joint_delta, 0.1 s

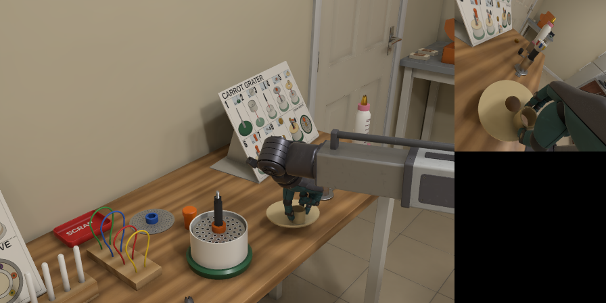R joints -13 87 152 -35 -99 109, 664 28 953, 0 0 -100, -14 -99 0, 32, tips 15 22 122, 24 70 123, 7 69 122, -8 28 66, -17 30 58. Torso joints 691. Base. Camera 131 945 1635, 57 -69 -44, -77 -63 -2

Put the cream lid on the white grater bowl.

R496519486482548409485t502515496i499491499m500495499r500500498l500501499 B500500500
